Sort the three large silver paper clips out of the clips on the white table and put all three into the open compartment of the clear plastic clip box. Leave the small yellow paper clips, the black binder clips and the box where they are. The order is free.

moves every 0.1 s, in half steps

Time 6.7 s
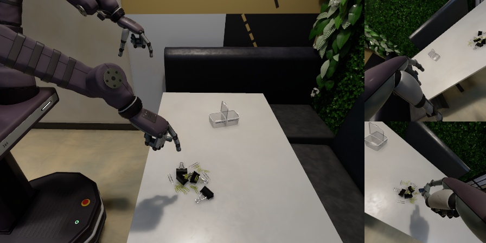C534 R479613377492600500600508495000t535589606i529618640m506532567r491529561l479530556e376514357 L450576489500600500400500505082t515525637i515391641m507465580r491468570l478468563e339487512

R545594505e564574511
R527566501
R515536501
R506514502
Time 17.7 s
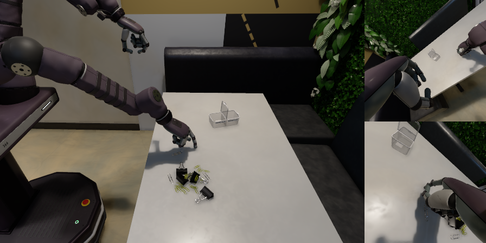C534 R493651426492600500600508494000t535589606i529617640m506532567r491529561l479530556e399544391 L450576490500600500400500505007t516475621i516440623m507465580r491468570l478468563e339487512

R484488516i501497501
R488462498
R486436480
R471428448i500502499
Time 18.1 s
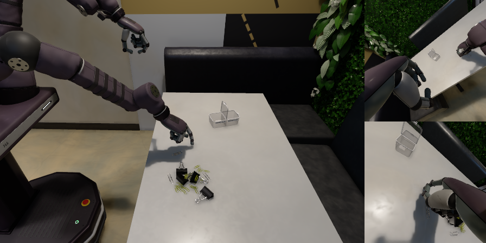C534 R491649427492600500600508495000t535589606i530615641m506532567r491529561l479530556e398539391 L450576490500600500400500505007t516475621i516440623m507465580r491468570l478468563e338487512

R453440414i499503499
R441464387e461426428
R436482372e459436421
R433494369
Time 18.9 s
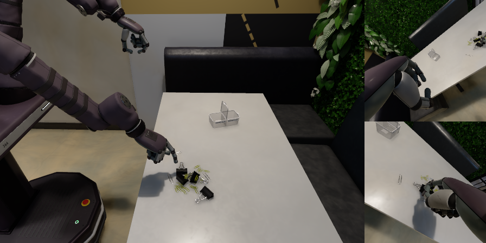C534 R474640393492600500600508495000t535589606i529618640m506532567r491529561l479530556e386522365 L450576490500600500400500505007t516475621i516440623m507465580r491468570l478468563e339487512

R469554447
R485544476
hold
R497508497
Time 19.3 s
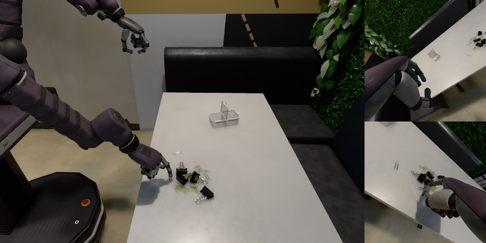C534 R470648384491600500599509495000t535589606i529618640m506532567r491529561l479530556e385526357 L450576489500600500400500505007t516475621i516440623m507465580r491468570l478468563e339487512

hold
hold
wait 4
L496498501
hold
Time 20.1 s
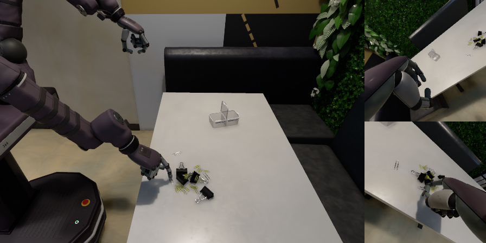C534 R469649384491600500599509495000t535589606i529618640m506532567r491529561l479530556e385527356 L450576489500600500400500505007t516475621i516440623m507465580r491468570l478468563e339487512

hold
hold
hold
R500504500
R500510500
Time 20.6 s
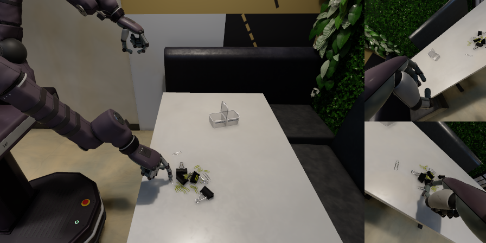C534 R469649384491600500599509495000t535589606i529618640m506532567r491529561l479530556e386527356 L450576490500600500400500505007t516475621i516440623m507465580r491468570l478468563e338487512

R499516497
R499516497
hold
hold
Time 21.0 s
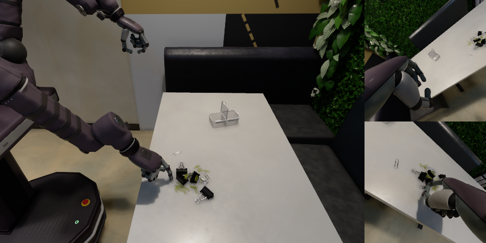C534 R470651383492600500600508495000t535589606i529618640m506532567r491529561l479530556e386529355 L450576490500600500400500505007t516475621i516440623m507465580r491468570l478468563e338487512

Ri500499500
hold
R496504501
hold
R490504503
R478504507i501498501
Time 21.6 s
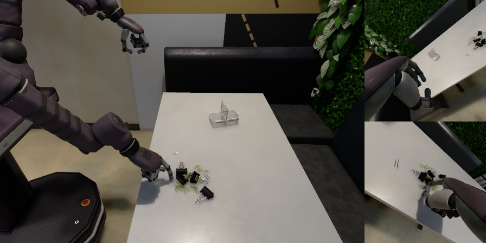C534 R470651383492600500600508495000t535589606i529619639m506532567r491529561l479530556e386530354 L450576490500600500400500505007t516475621i516440623m507465580r491468570l478468563e338487512

R466504512
R456502517
R454502518i500495502
R452502517
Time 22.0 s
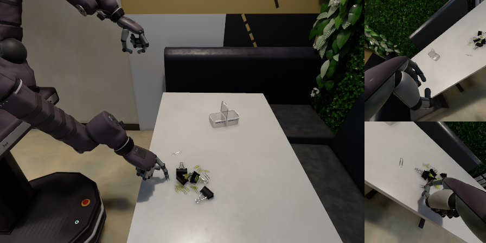C534 R464651386493600500600507495000t535589606i530620639m506532567r491529561l479530556e384529352 L450576490500600500400500505007t516475621i516440623m507465580r491468570l478468563e338487512

R461500516i499495502
R473496510
R486476504i499495502
R497448501e484452528
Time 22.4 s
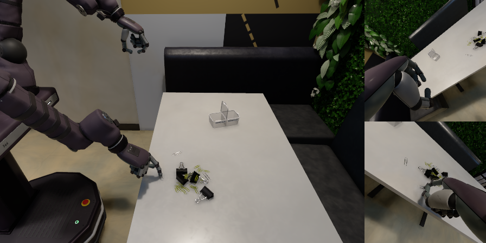C534 R460651387492600500600508495000t535589606i529616641m506532567r491529561l479530556e383527350 L450576489500600500400500505007t516475621i516440623m507465580r491468570l478468563e338487512

R522428499i500499500e485440550
R556426498499500502500i500502499e501448578
R590442497501500504500i500503499e522474596
R613460496e539510583
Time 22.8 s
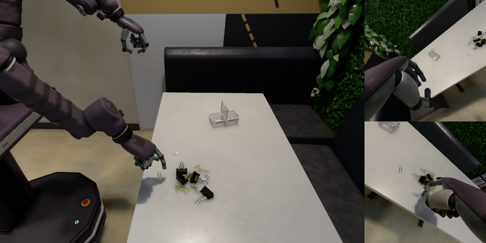C534 R467640387490600500599510495000t535589606i529616641m506532567r491529561l479530556e382519360 L450576490500600500400500505007t516475621i516440623m507465580r491468570l478468563e338487512

R623478498
R628490497499500502500
R628502497
R624518496499500502500
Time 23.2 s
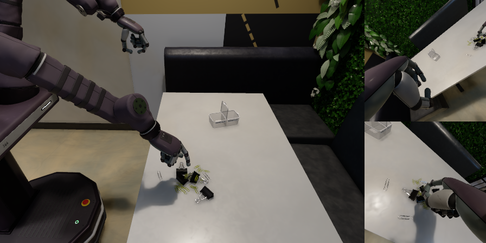C534 R488637386489599501599511495000t535589606i529617640m506532567r491529561l479530556e391529367 L450576490500600500400500505007t516475621i516440623m507465580r491468570l478468563e338487512

R603534495499500502500
R568550493
R534556493
R513554494
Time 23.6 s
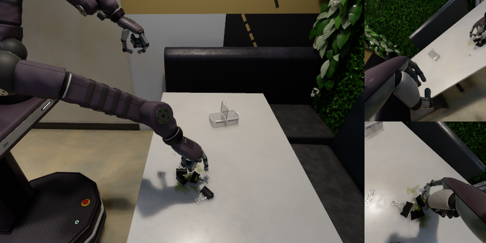C534 R502644386488599501599512495000t535589606i529617640m506532567r491529561l479530556e398547370 L450576490500600500400500505007t516475621i516440623m507465580r491468570l478468563e338487512

R503544497
R498534499
R496524499
R496514501
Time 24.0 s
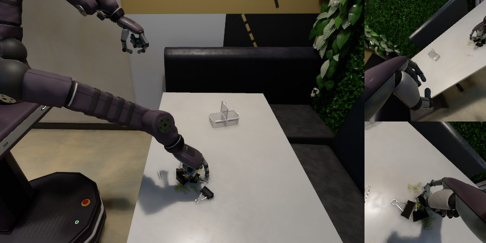C534 R503650386488599500599512495000t535589606i529617640m506532567r491529561l479530556e400551371 L450576490500600500400500505007t516475621i516440623m507465580r491468570l478468563e338487512

L498498499
hold
hold
Ri501499500
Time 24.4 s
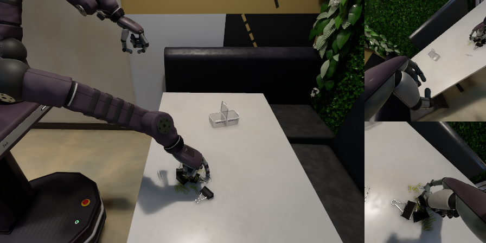C534 R503651386490599500599510495000t535589606i529619640m506532567r491529561l479530556e400551371 L450576490500600500400500505007t516475621i516440623m507465580r491468570l478468563e338487512

hold
Ri500498501
hold
hold
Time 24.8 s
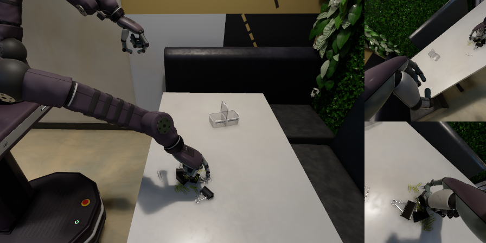C534 R503651386490599500599510495000t535589606i530619640m506532567r491529561l479530556e400551371 L450576490500600500400500505007t516475621i516440623m507465580r491468570l478468563e338487512

R498506495i500497501
R501506492499500502500
R506508489500500500500i500497501
R509510486501502498500
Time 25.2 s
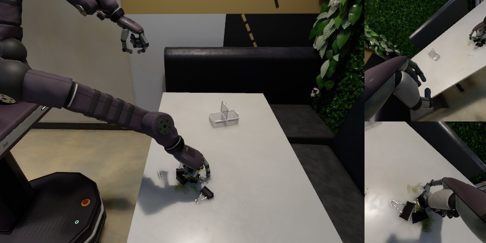C534 R504651385491600501599509496000t535589606i530617640m506532567r491529561l479530556e400552371 L450576490500600500400500505007t516475621i516440623m507465580r491468570l478468563e338487512

R511510487499502497500
R511510487499502497500i499499500
R512512489499500496500
R512512489499500496500i498500500
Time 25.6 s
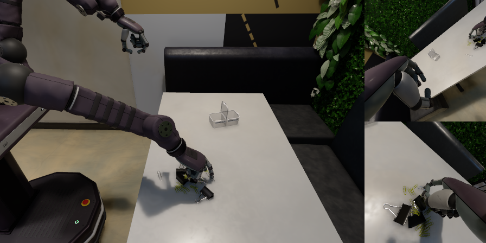C534 R507652383494600501600506495000t535589606i530616640m506532567r491529561l479530556e400554371 L450576490500600500400500505007t516475621i516440623m507465580r491468570l478468563e338487512

R514512490499500496500
R515510494499502496500
R512510502499502497500
R511508512
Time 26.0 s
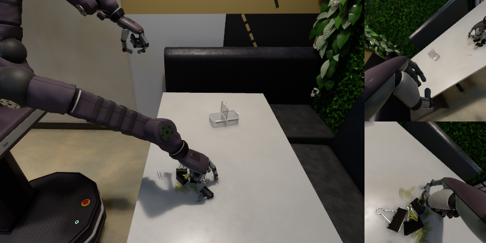C534 R510652382499600501600502495000t535589606i529617640m506532567r491529561l479530556e401556372 L450576489500600500400500505007t516475621i516440623m507465580r491468570l478468563e338487512

R507508523
R504506531499500502500
R499506535i501499501
R495506534i502498501e504512514
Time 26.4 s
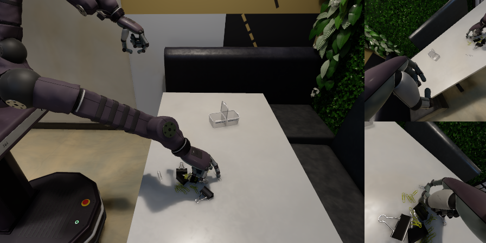C534 R512653386499600500600501495000t535589606i528618640m506532567r491529561l479530556e402558375 L450576489500600500400500505007t516475621i516440623m507465580r491468570l478468563e338487512

R494504525
R493504515
Ri502496501
R492504504
